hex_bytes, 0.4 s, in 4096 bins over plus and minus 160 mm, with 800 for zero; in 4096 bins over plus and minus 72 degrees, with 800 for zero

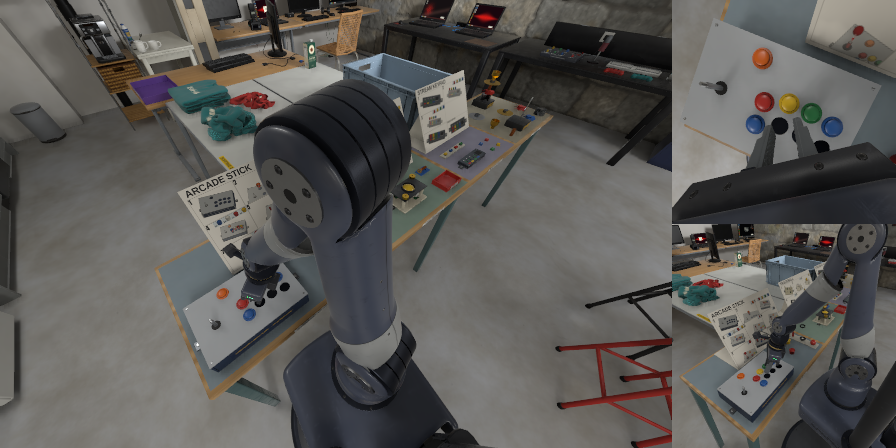R -210 612 276, -29 95 5, 17 0 99, 28. Camera 711, 0 76 64, 100 0 0

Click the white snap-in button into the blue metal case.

6A7C3079278581396CBE9
